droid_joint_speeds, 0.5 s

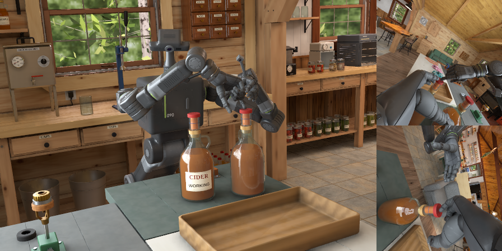R joints 100 16 -54 61 -83 83 109, 617 -22 1105, 48 15 -86, -30 95 0, 44, tips 15 5 125, 14 86 126, 7 44 74, -10 40 66, -21 39 60. L joints 56 40 -21 133 50 -67 100, 471 78 1130, 26 -92 -29, -97 -23 -12, 96, tips 15 12 123, 21 -106 124, 4 -106 125, -13 -107 122, -28 -104 102. Torso joints 213. Base. Camera 1828 -832 1375, -87 44 -22, 46 88 -6

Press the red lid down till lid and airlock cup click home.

[0.09, 0.26, 0.09, 0.58, 0.13, 0.14, 0.44, 0.38, 0.000, -0.008, 0.000, -0.009, 0.011, -0.002, 0.000, 0.000, 0.000, 0.000, 0.000, 0.000, 0.000, 0.000, 0.000, 0.00, 0.00, 0.00, 0.01, -0.01, 0.00, 0.01, 0.00, 0.000, 0.000, 0.000, 0.000, 0.000, 0.000, 0.000, 0.000, 0.000, 0.000, 0.000, 0.000, 0.000, 0.000, 0.000, 0.001, 0.000, 0.000, 0.000]
